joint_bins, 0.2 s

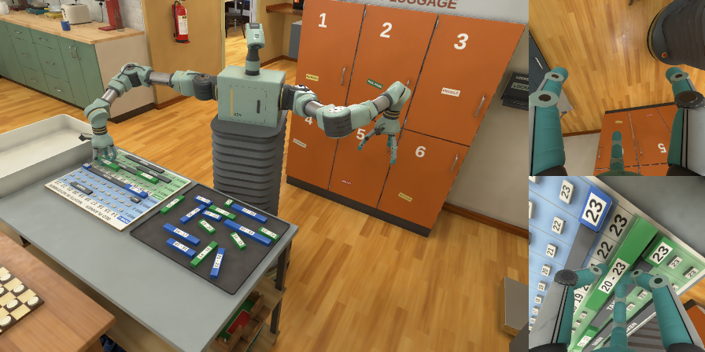R joints 77 99 -98 96 -114 81 -7, 274 -630 44, 2 -1 -100, -94 33 -2, 17, tips 0 -23 147, 6 11 142, -7 11 142. L joints 99 22 72 114 32 125 88, 182 580 257, 0 0 -100, 0 -100 0, 142, tips 0 82 147, 71 -41 147, -71 -41 147. Torso joints 353. Base. Camera 1433 314 904, -82 -13 -56, -20 98 6

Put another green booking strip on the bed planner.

127 128 127 128 128 125 130 3 128 125 129 129 130 129 127 130 129 128 128 128 128 128 128 128 255 128 128 128 128 128 128 128 128 128 128 128 128 128
